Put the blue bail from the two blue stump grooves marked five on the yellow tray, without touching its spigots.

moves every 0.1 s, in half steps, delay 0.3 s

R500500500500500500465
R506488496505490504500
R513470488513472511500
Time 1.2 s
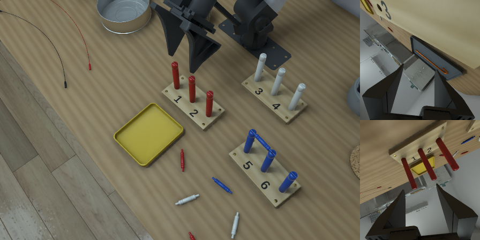C562 R492638358444560442555475420075 L577641227421561500543556429075

R530454468522450521500
R553448442527432531500
R573460426530422536500
R585476422529418538500
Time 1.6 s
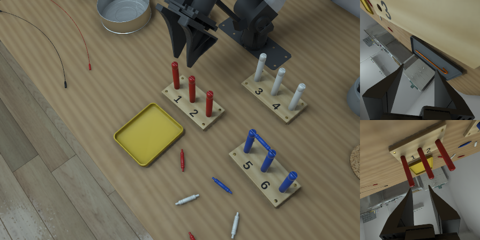C562 R494635357448561440564481426040 L577641227421561500543556429075

R593486425526418541500
R597488424523416542500
R599492425520416545500
R599490425513416545500
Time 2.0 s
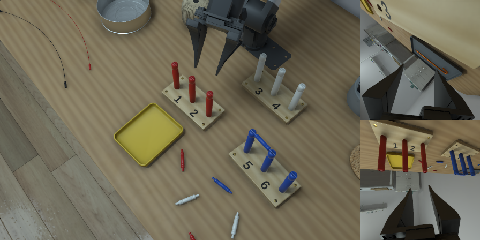C562 R507629343467562429593510465040 L577641227421561500543556429075

R591498431510422544500
R573504439505432538500
R549510452502446530500
R530510464501460522500
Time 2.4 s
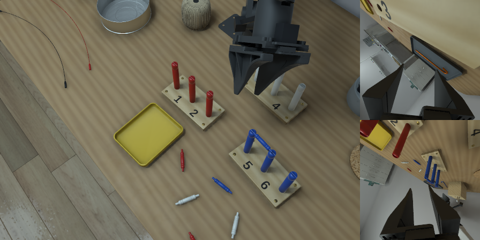C562 R525628329489565425590538520040 L577641227421561500543556429075

R514510478500474513500
hold
hold
hold
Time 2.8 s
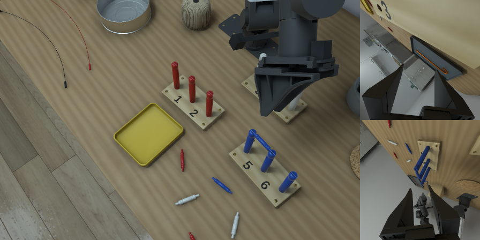C562 R534629321501565424571553547040 L577641227421561500543556429075

R497514490500498500500
R494522481498498499500
R491530473496498499500
R489532471
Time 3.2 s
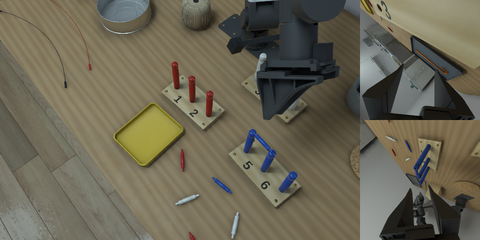C562 R534630320503565424568554549040 L577641227421561500543556429075

R491530471
R492528476497500501500
R493522483
R495518490
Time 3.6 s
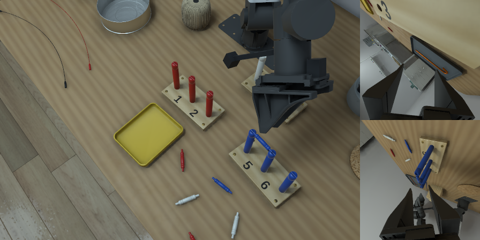C562 R533635315504564423568554549040 L577641227421561500543556429075

hold
R499506497
hold
R500506500501498498500
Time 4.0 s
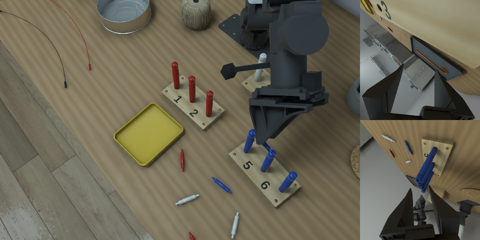C562 R532638312504563422568555548040 L577641227421561499543556429075

hold
hold
hold
R496508499502500501477
R494512500
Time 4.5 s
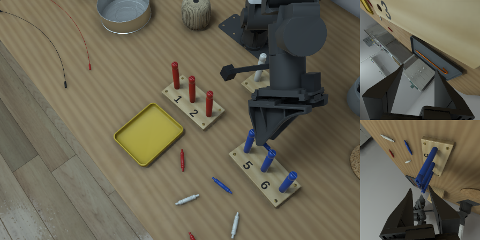C562 R532638312504563422568555548040 L577641227421561500543556429075

hold
R497506501500500500500
hold
hold
